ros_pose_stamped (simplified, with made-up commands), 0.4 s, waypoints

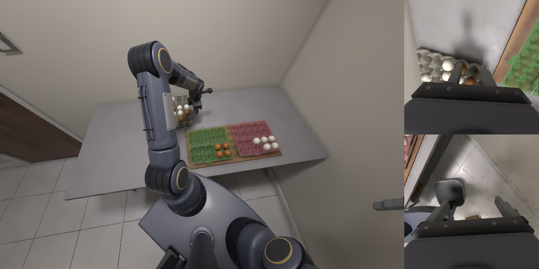R 326 -397 1156, 0 0 -100, 0 -100 0, 110. L 494 418 918, 13 14 -98, -61 -77 -19, 43. Base. Head 35 58. Camera 29 40 1567, 43 30 -85, 57 -82 0
right_pose: {position: {x: 0.3259, y: -0.3968, z: 1.1559}, orientation: {x: -1.000, y: 0.000, z: 0.001, w: 0.001}}
right_gripper: {position: 0.1100}
left_pose: {position: {x: 0.4940, y: 0.4178, z: 0.9184}, orientation: {x: -0.939, y: 0.330, z: -0.039, w: 0.089}}
left_gripper: {position: 0.0430}
base: {forward: 0.0000, left: 0.0000, turn_left: 0.000}
head: {pan: 0.611, tilt: 1.013}

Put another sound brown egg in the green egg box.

right_pose: {position: {x: 0.3259, y: -0.3970, z: 1.1558}, orientation: {x: -1.000, y: 0.000, z: 0.000, w: 0.001}}
left_pose: {position: {x: 0.4851, y: 0.4856, z: 0.8991}, orientation: {x: -0.915, y: 0.387, z: -0.046, w: 0.105}}
base: {forward: 0.0001, left: 0.0001, turn_left: -0.001}
head: {pan: 0.599, tilt: 1.012}
